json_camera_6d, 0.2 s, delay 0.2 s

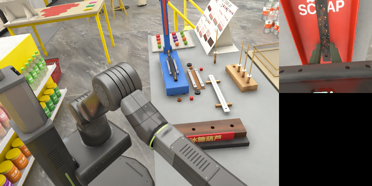R 166 414 495, 15 78 60, -2 61 -79, 21. Base. Camera 664, -15 -79 -60
{"arm": {"position": [0.166, 0.414, 0.495], "rotation": [0.989, -0.106, -0.102, -0.016, 0.611, -0.792], "gripper": 0.021}, "base": [0.000, 0.000, 0.000]}

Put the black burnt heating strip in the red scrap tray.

{"arm": {"position": [0.166, 0.414, 0.496], "rotation": [0.989, -0.106, -0.103, -0.017, 0.611, -0.791], "gripper": 0.034}, "base": [0.000, 0.000, 0.000]}
